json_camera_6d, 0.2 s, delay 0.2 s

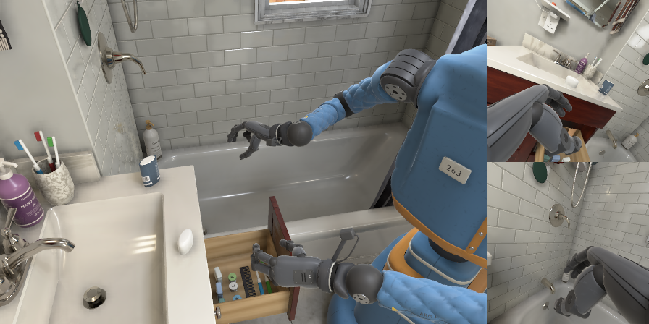R -17 -48 1127, -58 59 56, -49 -80 34, 50, tips 17 14 123, 27 80 125, 6 80 125, -13 40 66. L 64 197 815, -36 -20 91, 93 -20 32, 50, tips 17 -13 123, 27 -80 124, 6 -80 124, -13 -40 67. Camera 1070, 0 -77 -63
{"right": {"position": [-0.017, -0.048, 1.127], "rotation": [-0.648, 0.079, -0.758, -0.492, -0.802, 0.337], "gripper": 0.050, "thumb": [0.017, 0.014, 0.123], "index": [0.027, 0.080, 0.125], "middle": [0.006, 0.080, 0.125], "ring": [-0.013, 0.040, 0.066]}, "left": {"position": [0.064, 0.197, 0.815], "rotation": [-0.117, -0.960, -0.256, 0.927, -0.198, 0.318], "gripper": 0.050, "thumb": [0.017, -0.013, 0.123], "index": [0.027, -0.080, 0.124], "middle": [0.006, -0.080, 0.124], "ring": [-0.013, -0.040, 0.067]}}

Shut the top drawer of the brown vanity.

{"right": {"position": [0.053, -0.005, 1.180], "rotation": [-0.650, 0.068, -0.756, -0.425, -0.858, 0.288], "gripper": 0.050, "thumb": [0.017, 0.013, 0.123], "index": [0.027, 0.080, 0.125], "middle": [0.006, 0.080, 0.125], "ring": [-0.013, 0.041, 0.066]}, "left": {"position": [0.063, 0.197, 0.815], "rotation": [-0.117, -0.960, -0.255, 0.927, -0.198, 0.319], "gripper": 0.050, "thumb": [0.017, -0.013, 0.123], "index": [0.027, -0.080, 0.124], "middle": [0.006, -0.080, 0.124], "ring": [-0.013, -0.040, 0.067]}}
